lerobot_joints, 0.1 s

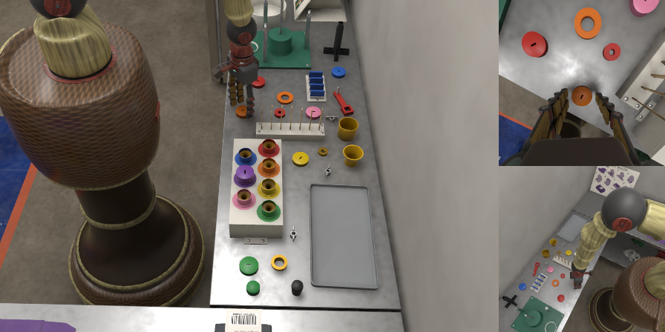R joints -15 26 46 101 0 7 -19, 437 110 34, 0 0 -100, 55 -84 0, 59. Torso joints 357. Camera 474 -974 1093, -1 62 -78, 100 1 0
{"j1.pos": -15.0, "j2.pos": 26.1, "j3.pos": 45.9, "j4.pos": 101.0, "j5.pos": 0.5, "j6.pos": 6.7, "j7.pos": -18.7, "grip.pos": 45, "t1.pos": 357.3}

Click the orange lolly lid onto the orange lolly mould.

{"j1.pos": -15.0, "j2.pos": 27.2, "j3.pos": 46.3, "j4.pos": 100.2, "j5.pos": 0.7, "j6.pos": 6.0, "j7.pos": -18.9, "grip.pos": 45, "t1.pos": 357.3}
